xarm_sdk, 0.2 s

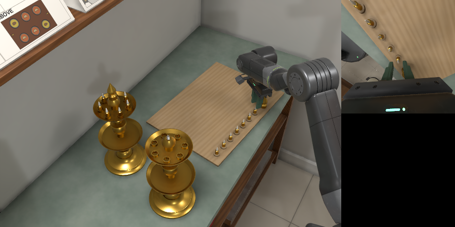R 419 -552 872, 0 0 -100, 64 -77 0, 26. Base. Camera 346 550 1912, 26 -65 -72, -94 -34 -4
arm.set_servo_cartesian([418.6, -551.7, 872.1, 179.9, 0.2, 39.9])
arm.set_gripper_position(199)
base.move(0.0, 0.0, 0.0)

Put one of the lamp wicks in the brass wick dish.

arm.set_servo_cartesian([418.3, -552.0, 848.4, 180.0, 0.2, 39.9])
base.move(0.1, -0.1, 0.0)
